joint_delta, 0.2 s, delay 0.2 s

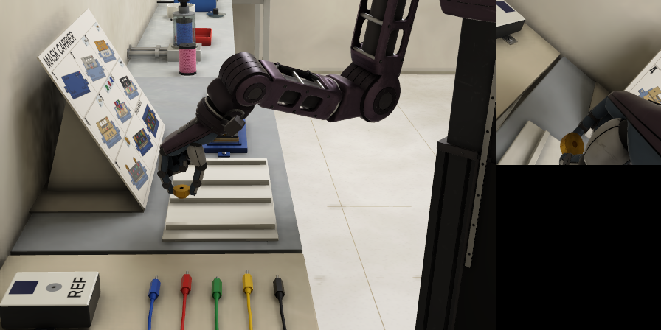R joints -5 7 14 113 -15 -80 39, 391 -326 68, 0 0 -100, 62 -78 0, 11, tips 13 23 104, 12 56 105, 6 38 53, -9 36 47, -18 35 43. Torso joints 833. Base. Camera 1046 426 522, -67 -63 -38, -69 73 1

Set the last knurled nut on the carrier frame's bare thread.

R301573620595677575468489t501512497i502489497m500500500r500499500l500500500
